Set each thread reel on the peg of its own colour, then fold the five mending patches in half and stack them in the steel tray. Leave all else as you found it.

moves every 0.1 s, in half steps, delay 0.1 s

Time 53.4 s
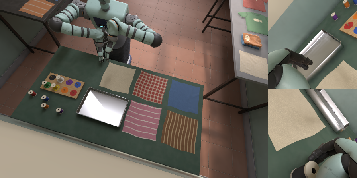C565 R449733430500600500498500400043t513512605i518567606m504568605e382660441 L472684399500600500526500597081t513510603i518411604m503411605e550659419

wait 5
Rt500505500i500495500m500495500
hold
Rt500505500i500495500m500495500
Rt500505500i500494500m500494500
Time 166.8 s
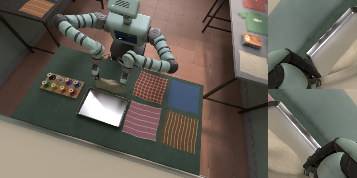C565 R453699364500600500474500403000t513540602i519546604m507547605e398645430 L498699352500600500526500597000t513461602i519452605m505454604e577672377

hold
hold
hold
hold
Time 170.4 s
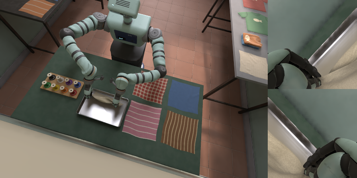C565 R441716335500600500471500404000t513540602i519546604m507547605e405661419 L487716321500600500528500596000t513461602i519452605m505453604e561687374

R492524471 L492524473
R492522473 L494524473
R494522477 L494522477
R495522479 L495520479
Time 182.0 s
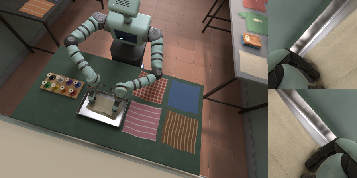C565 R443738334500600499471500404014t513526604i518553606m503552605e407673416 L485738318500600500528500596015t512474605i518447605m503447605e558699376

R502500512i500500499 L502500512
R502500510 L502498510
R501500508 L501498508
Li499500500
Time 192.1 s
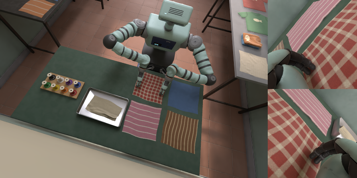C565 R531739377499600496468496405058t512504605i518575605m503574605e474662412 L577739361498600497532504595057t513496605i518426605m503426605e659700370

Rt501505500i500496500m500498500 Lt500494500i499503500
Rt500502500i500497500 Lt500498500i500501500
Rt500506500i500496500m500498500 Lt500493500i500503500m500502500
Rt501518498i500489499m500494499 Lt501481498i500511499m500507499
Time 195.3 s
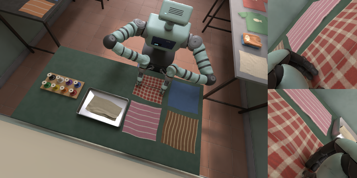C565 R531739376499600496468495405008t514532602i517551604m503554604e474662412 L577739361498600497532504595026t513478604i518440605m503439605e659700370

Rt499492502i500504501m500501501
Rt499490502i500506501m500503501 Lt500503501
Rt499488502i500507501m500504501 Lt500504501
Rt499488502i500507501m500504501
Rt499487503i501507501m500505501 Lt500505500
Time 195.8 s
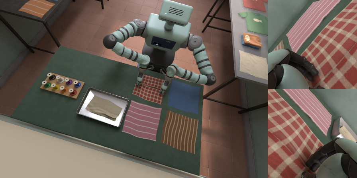C565 R531739377499600496468495405012t514530602i517553604m503555604e474662412 L577739361498600497532504595024t513478604i518441605m503441605e659700370

Rt499486503i501506501
Rt499484503i501506501m500505501 Lt500506501
Rt499490503i500501501m500500501 Lt500502501i500502500m500502500
Rt500498501i500498500m500499500 Lt500492499i500507499m500504499
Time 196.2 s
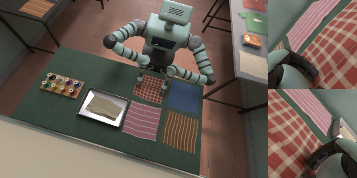C565 R531739376499600496468495405018t513528603i518559605m503559605e474662412 L577739361498600497532504595025t513479604i518441605m503441605e659700370

R501504504t500505499i499493498m500496499 Lt502479493i499514496m500508497
Rt501511497i499490497m500494498 Lt503472489i499518494m500510497
Rt501512496i500490497m500494498 Lt500506501i500497501m500500501
Rt502519492i500488496m500492498 Lt499509503i500496502m500497502
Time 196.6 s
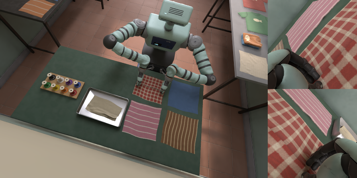C565 R531739377499600496468496405011t513531602i517553604m503556604e474662412 L577739361498600497532503595001t514464600i517452603m503449603e659700370

Rt502513495 L500500502t500503502i500500501m500499501
R501504504t501507497i500493498m500497499 L500502502t500499500
Rt501503499i500495499m500499500 Lt500500501i500501500m500500501
Rt500500501i500497500m500500501 Lt500502501i501500500
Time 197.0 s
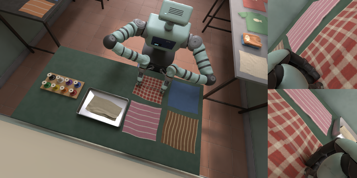C565 R531739377499600496468495405000t513538600i518551603m503550603e474662411 L577739361498600496532504595007t513469602i517450604m503449604e659700370

Rt500498501i500498500m500501501 L500504502t500501501
R500504502m500500501 Lt500498500i500503500m500501500
Rt500500501i500497499 Lt500495499i499504499m500502500
Rt501507497i499492498m500497499 Lt501486495i499510496m500505498
Rt502516492i499487495m501494497 Lt503477488i499516492m500509496
Rt504526484i499479491m501490496 L500502502t504472483i499519490m501511495
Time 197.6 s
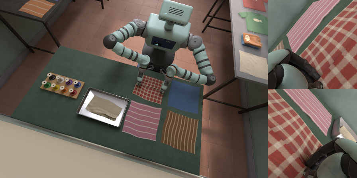C565 R531739377499600496468495405000t513537601i518550604m503550604e474662411 L577739361498600496532504595002t513466602i517454604m503449604e659700370

R498504502t505527483i499479490m501491496 Lt505472483i500520490
R498504502i499478490m500491496 Lt505471482i501521489m501508496
Rt505527482i499477489m500491495 L500504500m500509497
Rt505528482m500490495 Lt504470481i499522488
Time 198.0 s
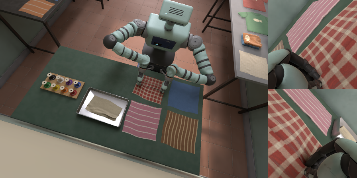C565 R531739377499600495468495405000t513539601i518549604m504548603e474662412 L577739361498600497532504595000t514465602i517454604m504454602e659700370

Lm500509496
L500502500i499523488
Ri498476488m500490495 Lt504469481
Rt505528481 Lm500508496
Li498524487m500508496
Rm500490495 Lm500508496
Lt504468480
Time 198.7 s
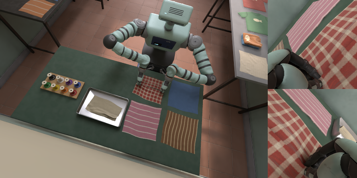C565 R531739377499600495468495405000t513539601i518549604m504547603e474662412 L577739361498600497532504595000t514464602i518454604m504458602e659700370

Rt505529481
Rm501490495 Li498525486m501506497
Lt504467479
Li498526486
R500504502
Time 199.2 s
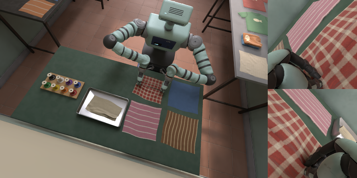C565 R531739377499600495468495405000t513539602i519549604m504547604e474662412 L577739362498600496532504595000t514464603i518454605m503461601e659700370

R500500502m500489495 L498500498
R500492502502500500500 L498492498500500498500t505466478i498527485m502505497
R500486502 L496486501
R502480502502500500500t505530480i497477488 L496480503m501506497
R502474502 L497474505500498500500
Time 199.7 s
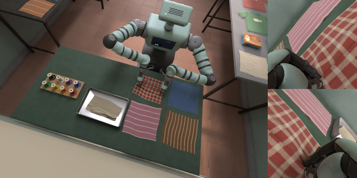C565 R531738376499600497468496405000t513539602i519548604m504546604e473661412 L576738361499600497532504595000t515464603i518454606m506460602e658699369

R502470502i497477488 L498470502
R500466502502498500500m500489494 L498466502
R500462500 L498462502502500498500
R502460498t505530480i497477487 L498458502
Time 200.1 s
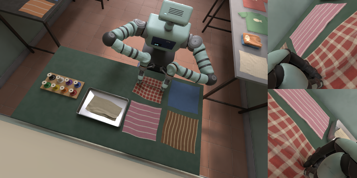C565 R531732377499600498468498405000t513539602i519547604m505546604e473657414 L576732361499600497531504595000t516464603i518454606m506460602e657695368

R502456498 L498456502502498500500
R502452500502498500500 L498452502
R500450498 L498450500
R499450496 L498450500
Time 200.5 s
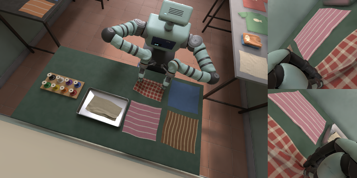C565 R532722376499600499469499405000t514539602i519547604m506546604e472652417 L576722361500600498531502595000t516464603i518454606m506460602e655686366

R499452496500498500500 L498450500502498500500
R499454494 L500452498
R499454492502498500500 L499454494
R499458492 L497458492502498498500
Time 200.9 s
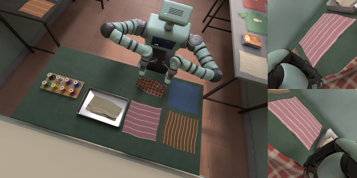C565 R531712375499600499470499405000t514539602i519547604m507546604e471646421 L575712361500600499530501595000t516464603i518454606m506460602e654678366

R497462490 L497462492e491488497
R497466490 L497466492e496492499
R497470492 L499470492e498490500
R497474494 L499474494
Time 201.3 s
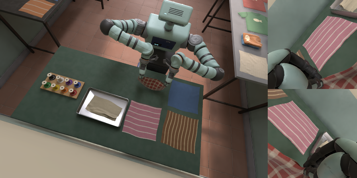C565 R531704372500600500471500404000t514539602i519547605m507546604e470643424 L575704358501600500529500596000t516464603i518454606m506460602e653673366

R499478496502500500500 L499478496
R499480494 L499480496
R499484494 L499482496
R500490498
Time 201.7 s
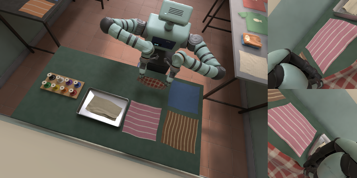C565 R530699371500600501471501404000t514539602i519547605m507546604e471641425 L574699357501600499529500596000t516464603i518454606m506460602e653670366

L500494502
hold
hold
hold
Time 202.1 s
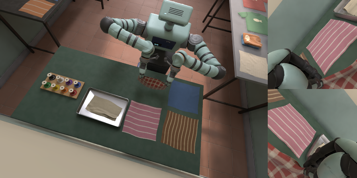C565 R530698370500600501471501404000t514539602i519547605m507546604e471641425 L574698356501600499529500596000t516464603i518454606m506460602e653669366

L500498502
hold
L500500502502498500500
hold
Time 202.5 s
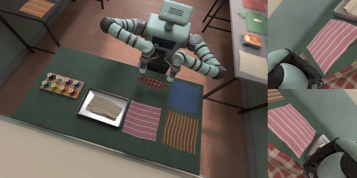C565 R530698370500600501471501404000t514539602i519547605m507546604e471641425 L574698356501600499529500596000t516464603i518454606m506460602e653669366

hold
hold
hold
hold
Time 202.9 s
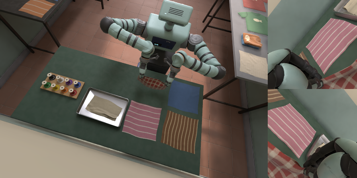C565 R530698370500600501471501404000t514539602i519547605m507546604e471641425 L574698356501600500528499596000t516464603i518454606m506460602e653669366

R502496502
hold
hold
hold
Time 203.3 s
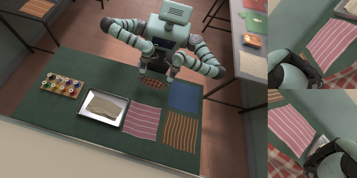C565 R530698370500600501471501404000t514539602i519547605m507546604e471641425 L574698356501600500528499596000t516464603i518454606m506460602e653669366

hold
hold
hold
hold
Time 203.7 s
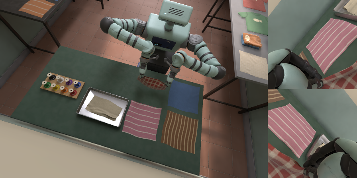C565 R530698370500600501471501404000t514539602i519547605m507546604e471641425 L574698356501600500528499596000t516464603i518454606m506460602e653669366

hold
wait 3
B501495500
B502485500
B503474500
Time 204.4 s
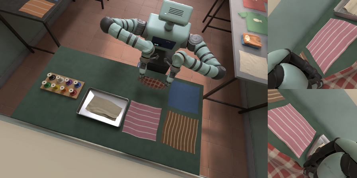C565 R530698370499600501471501404000t514539602i519547605m507546604e470641425 L574698356501600500528500596000t516464603i518454606m506460602e652669366

B504463501
B505453501
R495498505 B506446500
B507441500
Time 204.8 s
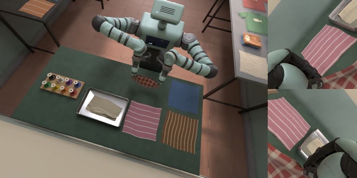C565 R514698372500600501471501404000t514539602i519547605m507546604e454641428 L558698359501600500528499596000t516464603i518454606m506460602e636669368

B508438501
B508437501
B507438500
B507441500
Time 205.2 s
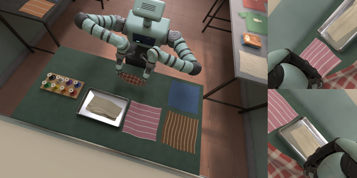C565 R487698376500600501471501404000t514539602i519547605m507546604e428641431 L531698362501600500528499596000t516464603i518454606m506460602e610669372

B506447501
B505455501
B504464500
B503474500
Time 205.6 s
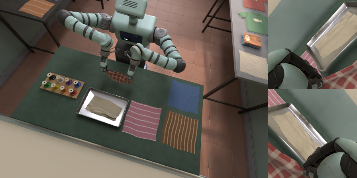C565 R463698380500600501471501404000t514539602i519547605m507546604e404641434 L507698366501600500527499596000t516464603i518454606m506460602e587669376

B502486500
hold
hold
hold
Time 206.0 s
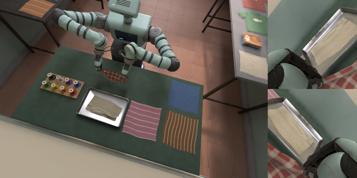C565 R456698381500600501471501404000t514539602i519547605m507546604e397641435 L500698367501600500528499596000t516464603i518454606m506460602e579669377

hold
hold
hold
hold
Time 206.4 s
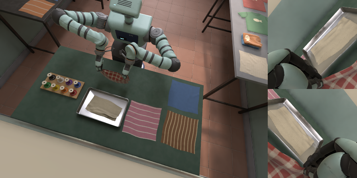C565 R457698381500600501471501404000t514539602i519547605m507546604e397641435 L501698367501600500527499596000t516464603i518454606m506460602e579669377

hold
hold
hold
R497496496 L497496496
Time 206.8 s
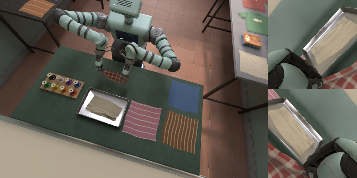C565 R457698381500600501471501404000t514539602i519547605m507546604e397641435 L501698367501600500527499596000t516464603i518454606m506460602e579669377

R494496489 L496498488
R494498485 L494498485
R494498485 L494498485
R494498485 L494496485
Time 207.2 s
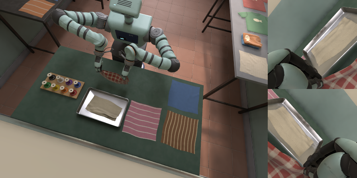C565 R456698378500600501471501404000t514539602i519547605m507546604e397641435 L500698364501600500527499596000t516464603i518454606m506460602e578670377

R493496483 L493496483
R491496481498500500500 L491498483
R491498479 L491498481
R490498477 L490496477498502502500
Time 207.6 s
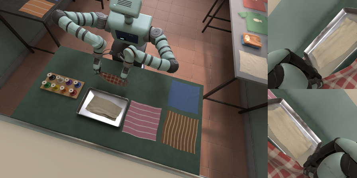C565 R454698374500600501472501404000t514539602i519547605m507546604e397642434 L498699360501600501527499596000t516464603i518454606m506460602e577672376

R490498475 L490496475
R490498473 L492498473
R490498473498500498500 L490498473
R490498471 L490498471e481522495
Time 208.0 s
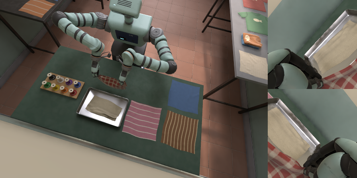C565 R452698368500600501471501404000t514539602i519547605m507546604e397644433 L496699354500600500528500596000t516464603i518454606m506460602e575674375

R487498470 L489498469
R487500466 L489498465
R488500463 L489498465
R489502465 L491500465
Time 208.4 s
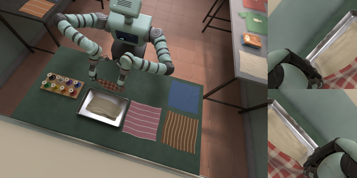C565 R449699360500600500472501404000t514539602i519547605m507546604e398646431 L493699347500600501528499596000t516464603i518454606m506460602e571677374

R489504465 L491504465
R486512464 L491514465
R488522463 L491524465
R491530465 L492530463
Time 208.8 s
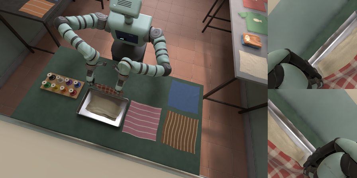C565 R446701352500600500472500404000t514539602i519547605m507546604e400648428 L491701338500600501528499596000t516464603i518454606m506460602e567680374

R491532465 L492532463
R490530463 L491528465
R488526463 L491526465
R490524463 L490524463
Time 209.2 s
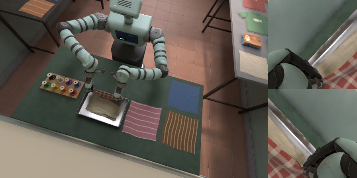C565 R443708343500600501472501404000t514539602i519547605m507546604e402654423 L488708329500600501528499596000t516464603i518454606m506460602e563685374

R490524463 L491524465
R491526465 L491524465
R491526467 L491526467
R491524469 L493526471
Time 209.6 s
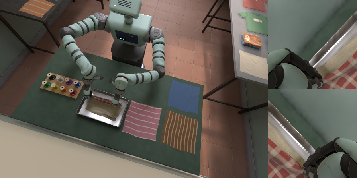C565 R441715334500600501472501404000t514539602i519547605m507546604e405659418 L486715321500600501528499596000t516464603i518454606m506460602e559688374

R492524471 L494524473
R492524475 L494522473
R492524477 L494522475
R492520477 L495520479
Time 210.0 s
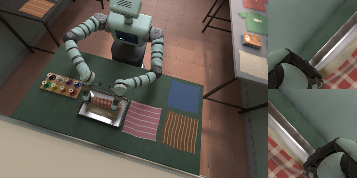C565 R439721327500600501472501404000t514539602i519547605m507546604e409665415 L484721313500600501528499596000t516464603i518454606m506460602e554691375

R495520481 L495520481
R495518483 L496518484
R496516484 L496516486
R498516488 L496516486
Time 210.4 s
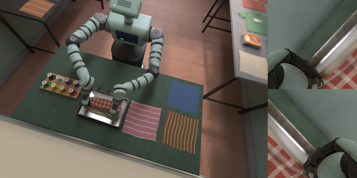C565 R437726322500600500472500404000t514539602i519547605m507546604e413669412 L483726308500600500528500596000t516464603i518454606m506460602e549692375

R497516490 L498514488
R497512490 L498512490
R498510490 L499510492
R497510492 L499510494
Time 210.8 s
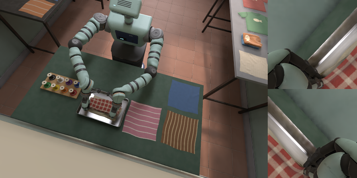C565 R436730318501600500472500404000t514539602i519547605m507546604e415673410 L482730305500600500528500596000t516464603i518454606m506460602e546692376

R497510494 L501510494
R497510494 L501508494
R499508494 L499506496
L500502500
